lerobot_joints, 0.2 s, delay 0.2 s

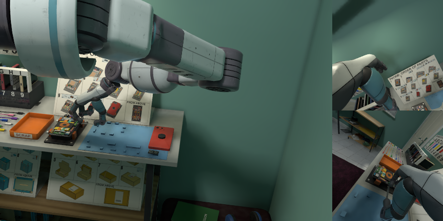R joints 69 46 -85 97 89 -44 -39, 606 -96 50, 0 -1 -100, 17 99 -1, 26, tips 24 26 134, 25 90 135, 8 55 81. L joints 88 23 -55 101 47 -105 58, 726 -4 509, 0 0 -100, -100 0 0, 119, tips 22 14 152, 30 -130 154, 6 -130 154. Torso joints 553. Camera -634 -375 707, 91 -1 -42, 2 -100 7
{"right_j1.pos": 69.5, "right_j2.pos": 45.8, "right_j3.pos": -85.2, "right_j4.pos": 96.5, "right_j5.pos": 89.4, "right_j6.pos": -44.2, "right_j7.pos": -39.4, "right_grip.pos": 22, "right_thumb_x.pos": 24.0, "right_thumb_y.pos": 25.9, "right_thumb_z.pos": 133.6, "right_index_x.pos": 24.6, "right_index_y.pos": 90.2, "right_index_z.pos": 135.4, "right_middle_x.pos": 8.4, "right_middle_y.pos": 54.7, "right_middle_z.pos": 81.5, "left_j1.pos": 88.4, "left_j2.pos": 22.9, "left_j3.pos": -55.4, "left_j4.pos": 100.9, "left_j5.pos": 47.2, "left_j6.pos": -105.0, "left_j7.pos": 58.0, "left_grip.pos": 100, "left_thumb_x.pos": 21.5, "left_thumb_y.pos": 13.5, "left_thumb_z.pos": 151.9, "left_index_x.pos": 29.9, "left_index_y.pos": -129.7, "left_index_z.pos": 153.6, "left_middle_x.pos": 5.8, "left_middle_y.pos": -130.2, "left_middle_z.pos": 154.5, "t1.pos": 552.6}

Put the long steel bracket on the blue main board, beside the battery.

{"right_j1.pos": 71.1, "right_j2.pos": 37.1, "right_j3.pos": -85.3, "right_j4.pos": 89.7, "right_j5.pos": 87.6, "right_j6.pos": -44.9, "right_j7.pos": -36.7, "right_grip.pos": 9, "right_thumb_x.pos": 24.3, "right_thumb_y.pos": 29.0, "right_thumb_z.pos": 132.6, "right_index_x.pos": 24.8, "right_index_y.pos": 86.9, "right_index_z.pos": 134.5, "right_middle_x.pos": 8.4, "right_middle_y.pos": 54.3, "right_middle_z.pos": 82.1, "left_j1.pos": 88.4, "left_j2.pos": 22.9, "left_j3.pos": -55.3, "left_j4.pos": 101.0, "left_j5.pos": 47.2, "left_j6.pos": -105.0, "left_j7.pos": 58.1, "left_grip.pos": 100, "left_thumb_x.pos": 21.5, "left_thumb_y.pos": 13.5, "left_thumb_z.pos": 151.9, "left_index_x.pos": 29.9, "left_index_y.pos": -129.7, "left_index_z.pos": 153.6, "left_middle_x.pos": 5.8, "left_middle_y.pos": -130.2, "left_middle_z.pos": 154.5, "t1.pos": 552.4}
